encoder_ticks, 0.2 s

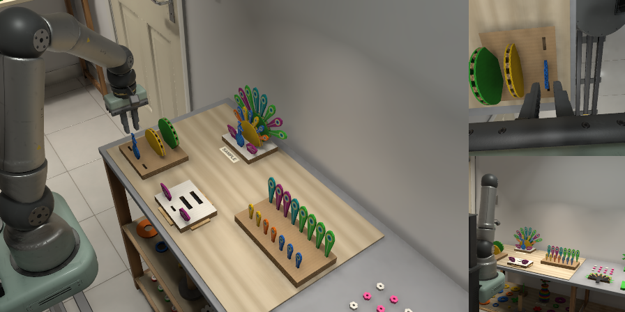R joints -13 12 20 120 -6 49 -53, 388 211 145, 0 -1 -100, -100 1 0, 18. Torso joints 463. Camera 12 -855 971, 43 62 -65, 82 -58 0
1895,2186,2275,3411,1982,2607,1447,18,463

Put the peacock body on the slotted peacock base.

1895,2192,2274,3415,1980,2596,1449,18,463
